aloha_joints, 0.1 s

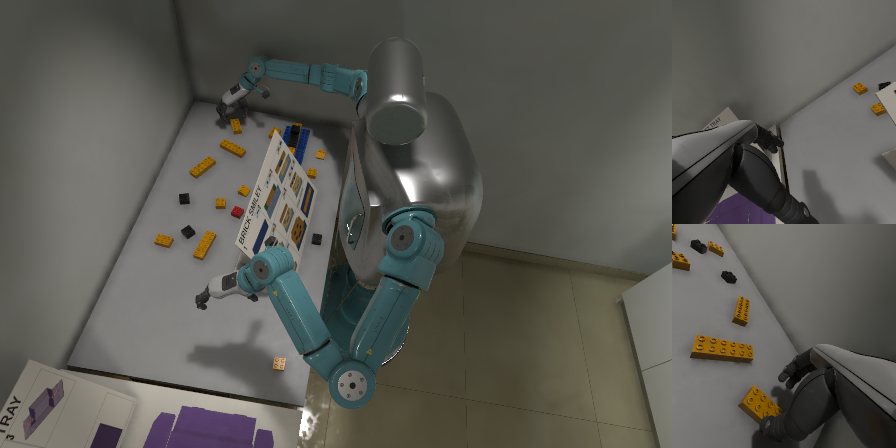R joints 18 56 -3 60 82 -52 -45, 466 -584 63, 0 0 -100, 98 19 0, 52, tips 15 13 124, 21 80 126, 4 80 125. L joints 50 52 -42 130 41 -93 55, 463 233 243, 0 0 -100, -100 0 0, 96, tips 15 12 123, 21 -106 124, 4 -106 125. Torso joints 314. Base. Camera 368 666 1232, -16 -53 -83, -99 12 11
[0.871, 0.911, -0.737, 2.264, 0.716, -1.616, 0.967, 1.00, 0.015, 0.012, 0.123, 0.021, -0.106, 0.124, 0.004, -0.106, 0.125, 0.315, 0.983, -0.060, 1.049, 1.432, -0.913, -0.778, 0.54, 0.015, 0.013, 0.124, 0.021, 0.080, 0.126, 0.004, 0.080, 0.125, 0.314, 0.000, 0.000, 0.000]

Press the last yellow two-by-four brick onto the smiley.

[0.870, 0.912, -0.737, 2.265, 0.716, -1.616, 0.967, 1.00, 0.015, 0.012, 0.123, 0.021, -0.106, 0.124, 0.004, -0.106, 0.125, 0.316, 0.983, -0.060, 1.049, 1.432, -0.914, -0.778, 0.55, 0.015, 0.013, 0.124, 0.021, 0.080, 0.126, 0.004, 0.080, 0.125, 0.314, 0.000, 0.000, 0.000]
